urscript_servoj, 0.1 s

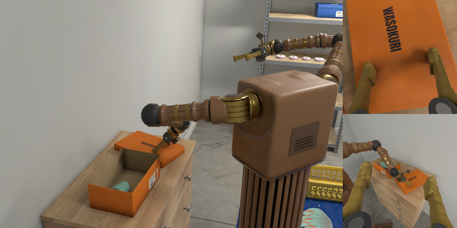R joints 147 56 41 118 23 -36 102, 414 -80 1439, 10 98 -19, 95 -15 -28, 100. L joints 78 51 69 109 32 70 105, 510 311 1000, 53 26 -81, 44 -90 0, 100. Torso joints 601. Camera -924 1060 1882, 80 -45 -40, -49 -87 1
servoj([2.5583, 0.9709, 0.7233, 2.0605, 0.4085, -0.6357, 1.7785]) # right
rq_move(0) # right
servoj([1.3656, 0.8911, 1.2044, 1.9020, 0.5575, 1.2146, 1.8407]) # left
rq_move(0) # left
set_torso([0.601])

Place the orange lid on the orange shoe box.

servoj([2.5542, 0.9684, 0.7248, 2.0550, 0.4101, -0.6392, 1.7776]) # right
servoj([1.3480, 0.7719, 1.2205, 1.8666, 0.5938, 1.2885, 1.9064]) # left
rq_move(1) # left
